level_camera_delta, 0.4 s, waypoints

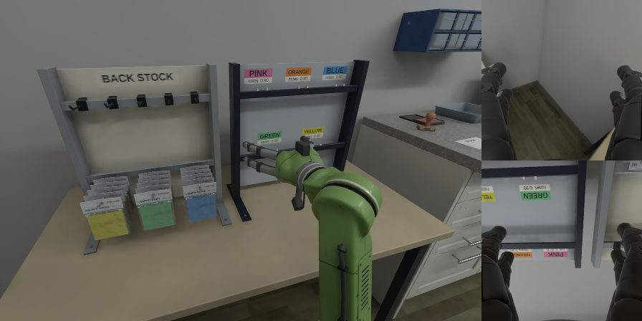R 87 233 510, -26 9 96, -96 0 -26, 126, tips 18 -74 147, 18 74 147, -18 74 147, -18 -74 147. L -610 139 148, -87 20 44, 40 -21 89, 126, tips 18 74 147, 18 -74 147, -18 -74 147, -18 74 147. Base. Head -5 27. Camera 510, 0 46 89, 100 0 0

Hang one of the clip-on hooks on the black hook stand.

R489496501500500500497t500506500i500494500m500494500r500506500 L500500500 B500500500
